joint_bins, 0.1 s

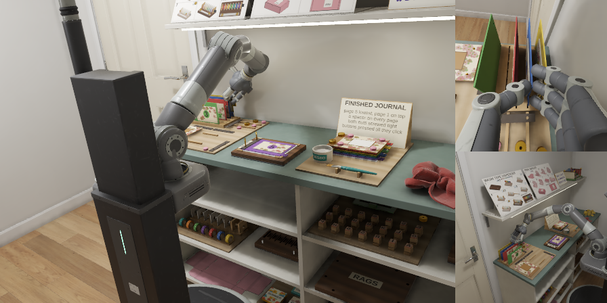R joints 10 48 31 70 12 63 -22, 763 288 954, 12 74 -66, 99 -8 9, 0, tips 0 -11 176, 30 8 177, 0 11 179, -30 8 177. Torso joints 632. Base. Camera -722 -909 1435, 71 60 -37, 61 -79 -11

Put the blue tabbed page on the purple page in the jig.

129 127 128 127 127 131 128 0 128 128 128 128 128 128 128 128 128 128 128 128 128 128 128 128
